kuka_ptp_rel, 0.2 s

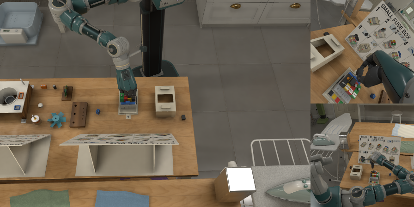R joints 95 88 -96 122 65 -60 44, 474 -341 133, 0 0 -100, 100 -6 0, 7, tips 15 32 124, 16 63 125, 6 44 63, -10 41 57, -21 40 52. Torso joints 694. Base. Camera 1096 -512 1172, -44 21 -87, 38 92 2

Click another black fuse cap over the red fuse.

PTP_REL {A1 -1.51, A2 2.23, A3 -0.29, A4 3.28, A5 -6.15, A6 -3.63, A7 11.44}
GRIP(0.0)
